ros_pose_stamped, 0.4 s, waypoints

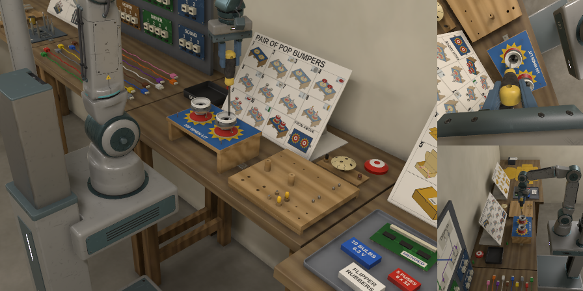R 418 -48 278, 4 3 -100, -93 37 -3, 31. Base. Camera -474 -1010 821, 56 63 -53, 75 -66 1
pose: {position: {x: 0.4184, y: -0.0484, z: 0.2777}, orientation: {x: -0.562, y: 0.827, z: 0.002, w: 0.025}}
gripper: {position: 0.0309}
base: {forward: 0.0000, left: 0.0000, turn_left: 0.000}

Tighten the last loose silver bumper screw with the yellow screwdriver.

pose: {position: {x: 0.4140, y: -0.0488, z: 0.2811}, orientation: {x: -0.847, y: 0.531, z: 0.011, w: 0.022}}
gripper: {position: 0.0215}
base: {forward: -0.0001, left: 0.0000, turn_left: 0.000}
